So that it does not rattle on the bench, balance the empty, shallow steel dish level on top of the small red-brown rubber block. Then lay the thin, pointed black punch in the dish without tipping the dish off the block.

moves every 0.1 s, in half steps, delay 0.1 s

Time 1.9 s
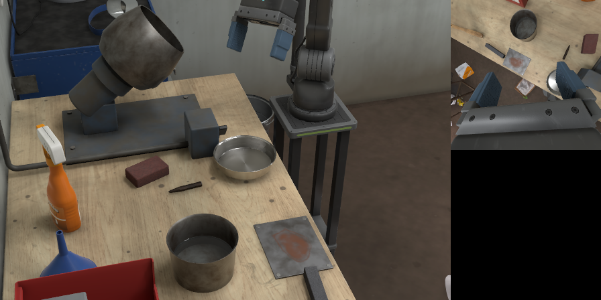C536 R514640526472581449424514563094

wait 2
R504504498498502496500
R508508494494506490500
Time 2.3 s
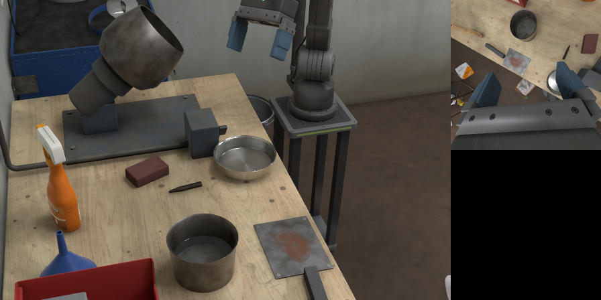C536 R514640526472581449424514563094

R514514490491510484500
R518518489489514476500
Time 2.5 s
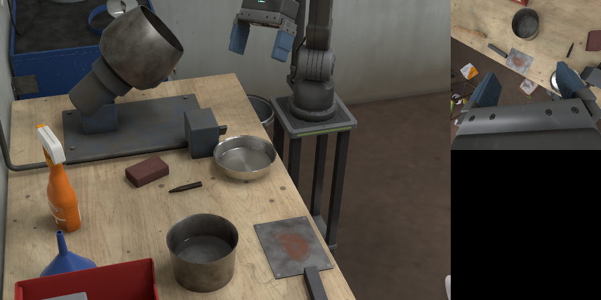C536 R515641525475581447426519565094

R524524485485518468500
R529526483483522461500
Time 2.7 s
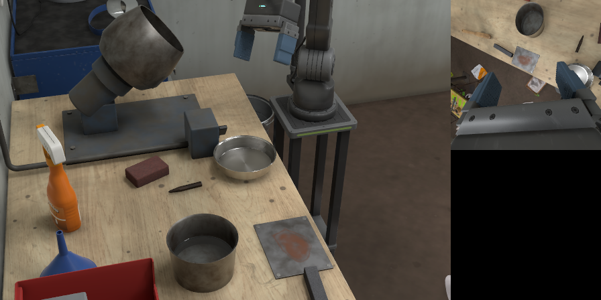C536 R518644523482581444435533569094

R533528481481528453500
R537530479480534445500
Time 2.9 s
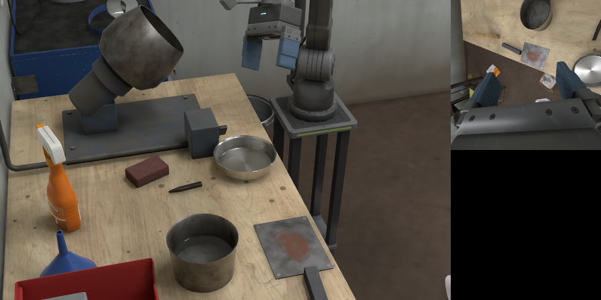C536 R522647521489579440449547572094

R539532479478538439500
R541530479480542433500
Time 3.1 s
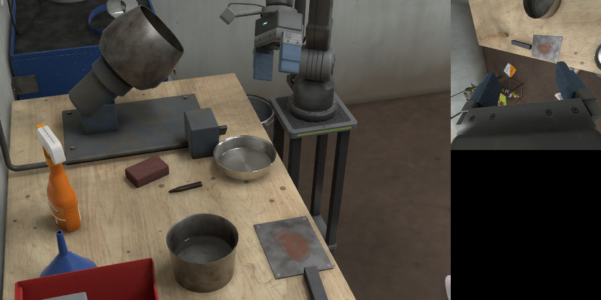C536 R525650519495577436465559573094

R539530479480548425500
R537530479483554419500
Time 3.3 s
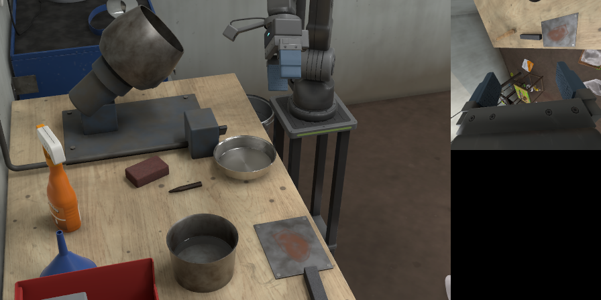C536 R530654516506570429503571570094

R533528481485558413500
R528526485487562408500
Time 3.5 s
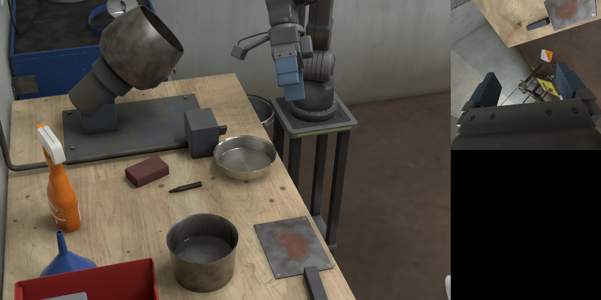C536 R533656515510565425530570565094

R520526489487566404500
R512526490489568400500
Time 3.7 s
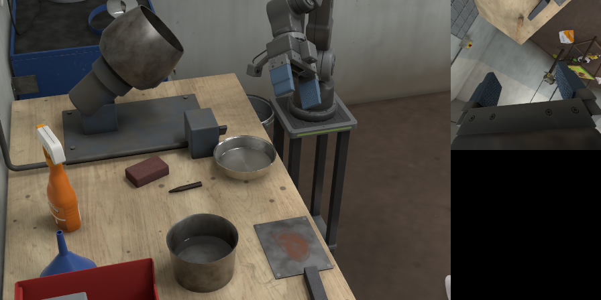C536 R536659513513557419566556550094

R504530494491570398500
R498534500493574396500
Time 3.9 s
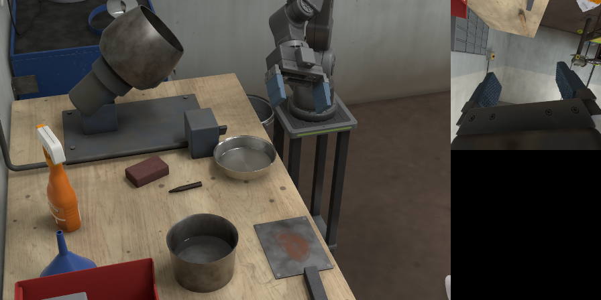C536 R537662512511549414592527527094

R490538508493576394500
R484542513493578394500
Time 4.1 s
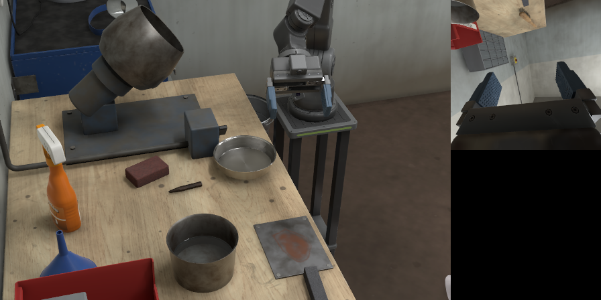C536 R536667513502543410598480493094

R479548521493580394500
R479554529493580398500
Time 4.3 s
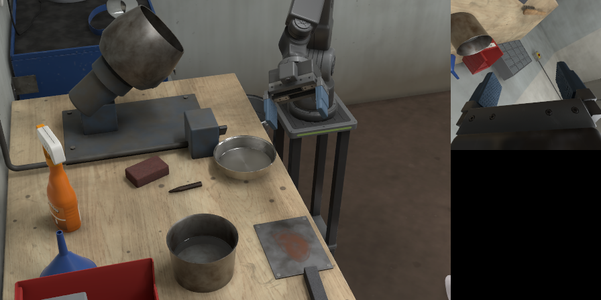C536 R534670514495542409584453473094

R477558537493580402500
R479562543493582406500
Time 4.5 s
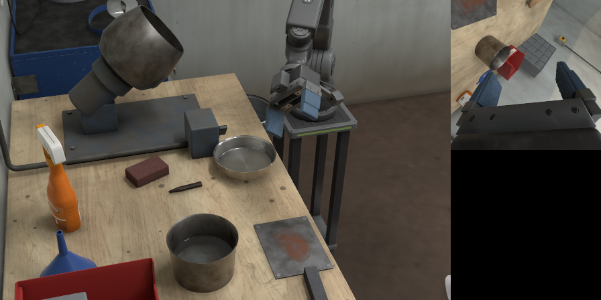C536 R532676518484544412549426454094

R483566547495582412500
R488568554495580418500
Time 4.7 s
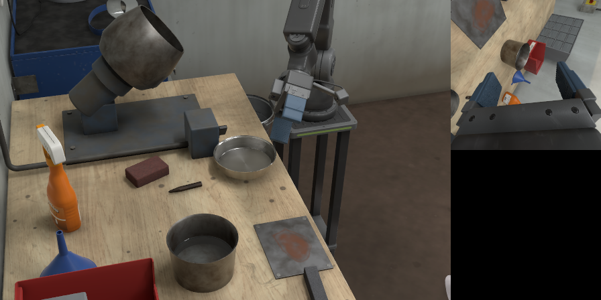C536 R529685524471551419496415448094

R492566558494580424500
R496562560494578432500
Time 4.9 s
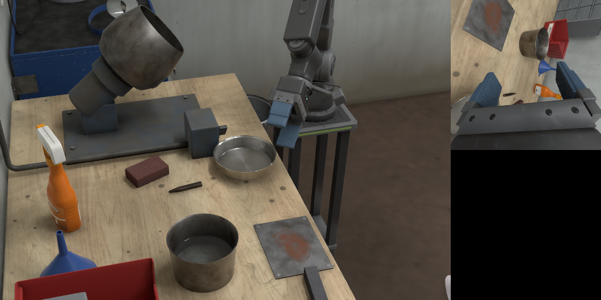C536 R528690529466557425466418453094

R502558558496572440500
R506554556498568448500
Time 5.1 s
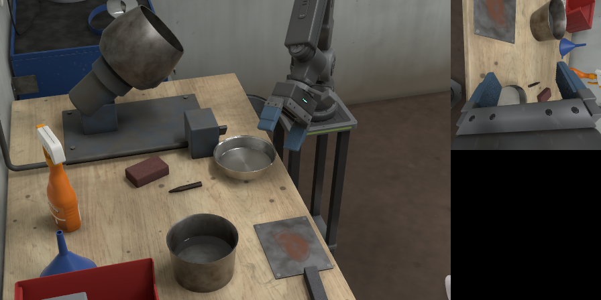C536 R528697535461565435436430469094

R508548554499564454500
R512542550499556460500
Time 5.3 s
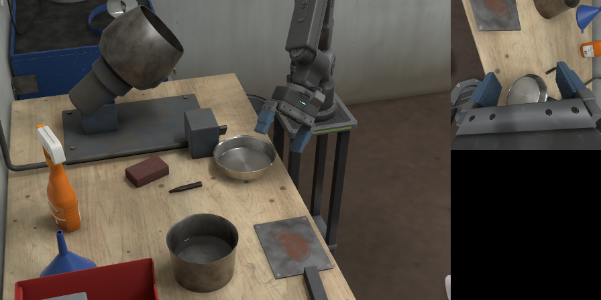C536 R529703542458574447416447492094

R513536544501550466500
R511528536501542474500
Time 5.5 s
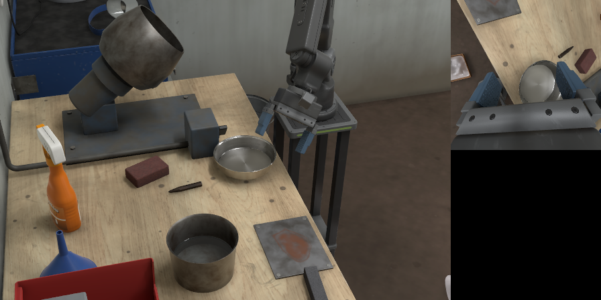C536 R530706546459578453411456505094

R511522530501534480500
R509516522500524486500
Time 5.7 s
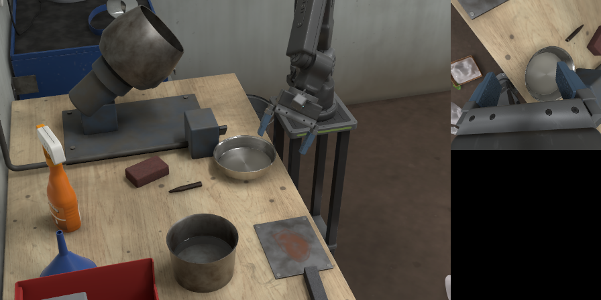C536 R532710551459582460409465521094

R506510514502516490500
R502504506
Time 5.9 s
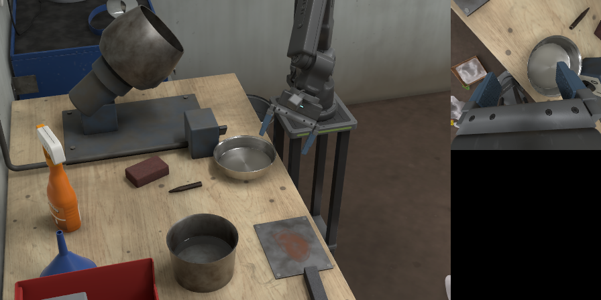C536 R532711552460584463409469527094

R500502502
hold
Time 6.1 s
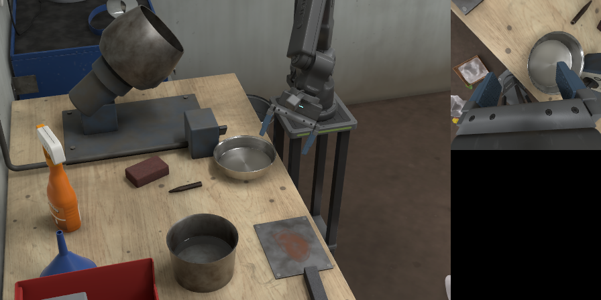C536 R532711553460584464409469528094

hold
hold
R492514498500500500460
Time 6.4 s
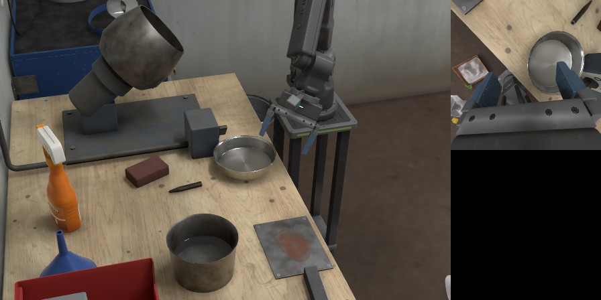C536 R532711553460584464409469527094

R484532496500500500460
R480544495500500500460
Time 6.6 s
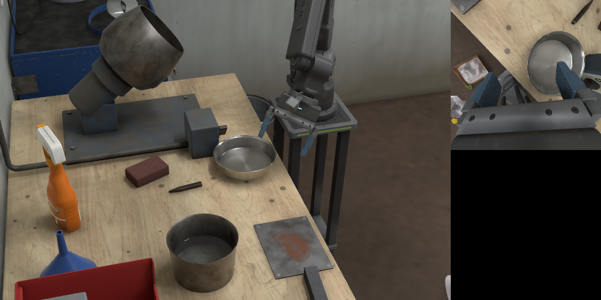C536 R531714552460584464409469527094

R480548497
R482544497500500500460
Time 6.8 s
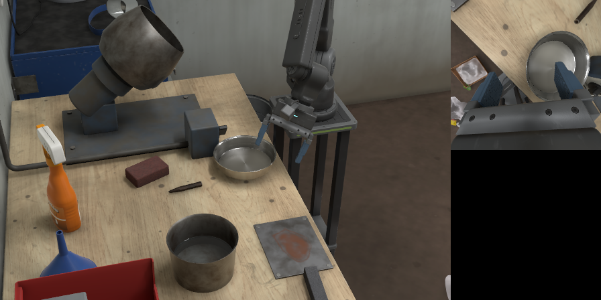C536 R529718552460584464409469527085

R486538498500500500464
R492528498
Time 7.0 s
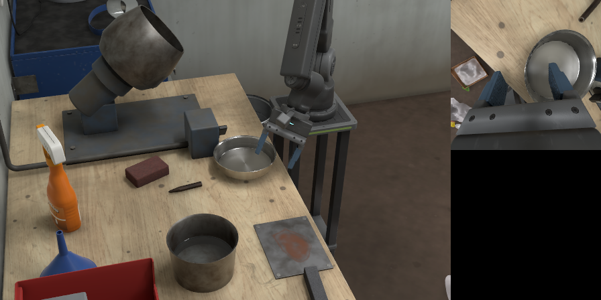C536 R527723552461584464409469527067

R494518500
R496510500
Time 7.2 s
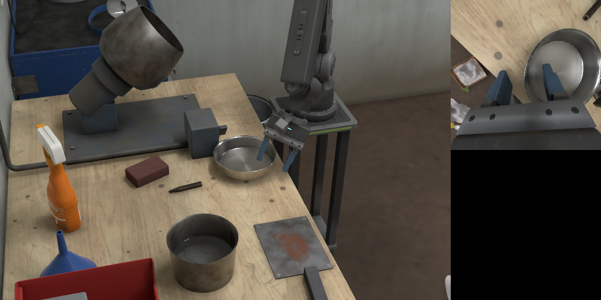C536 R526725551461584464409469527054

hold
hold
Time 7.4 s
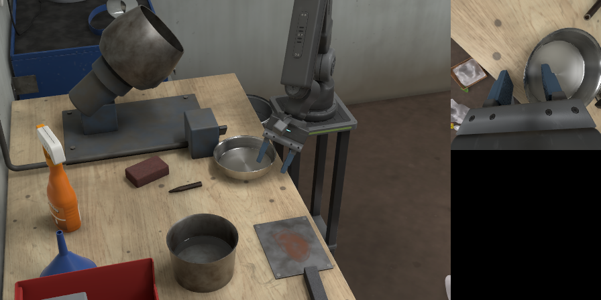C536 R526726551461584464409469527046

R500498500500500500460
R500498500500500500460
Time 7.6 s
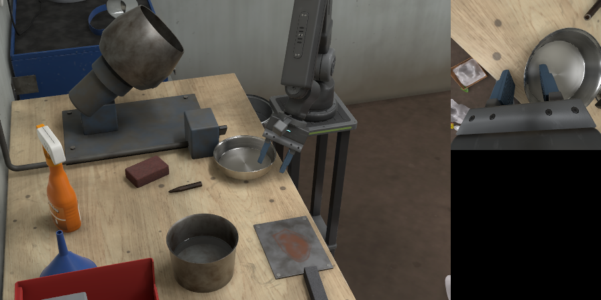C536 R526726551460584464409469527040

R500500500500500500464
hold
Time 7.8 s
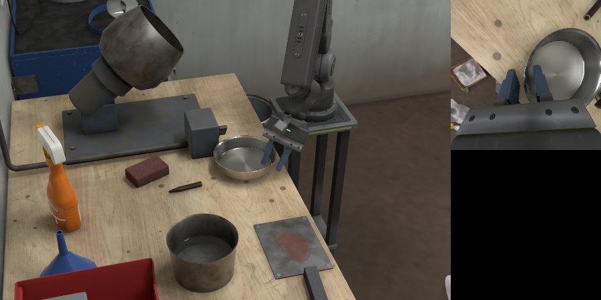C536 R526726551460584464409469527018

hold
hold
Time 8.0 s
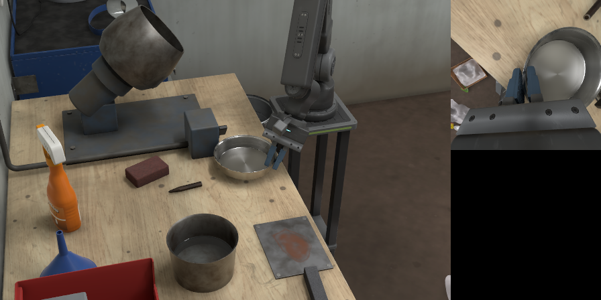C536 R526726552460584464409469528007

hold
hold
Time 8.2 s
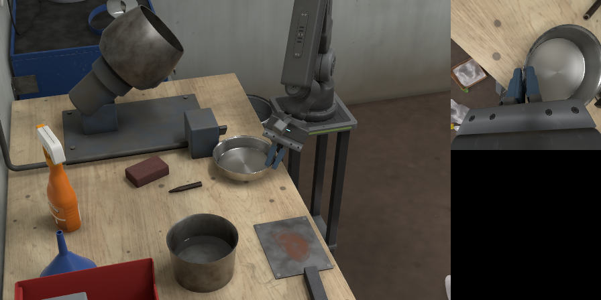C536 R526726552460584464409469528007

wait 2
R502492496
R500480494
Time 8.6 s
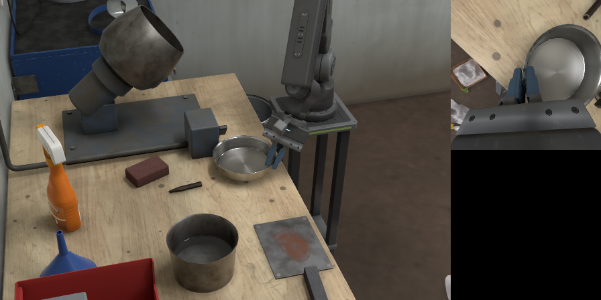C536 R526726552460584464409469528007

R500468490
R496456486500502502500
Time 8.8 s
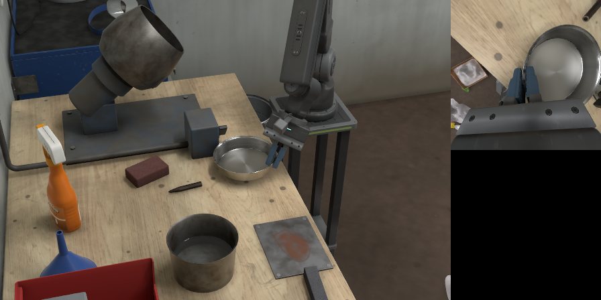C536 R526724551461585464409470528007

R489442478500506502500
R477434471500510502500
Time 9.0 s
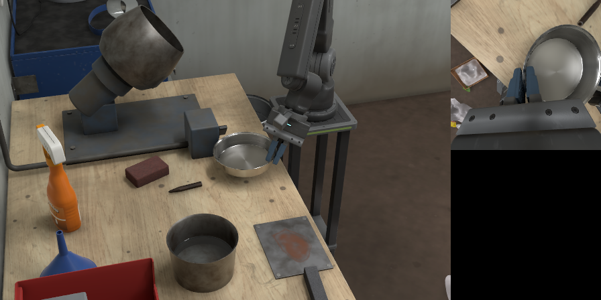C536 R526719549460584464409469529007

R451444462500516502500
R425462454500522504500
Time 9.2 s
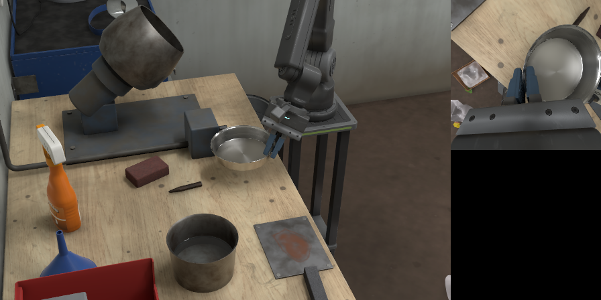C536 R523712545459584466411469533007

R409484453500524504500
R403496459500524504500
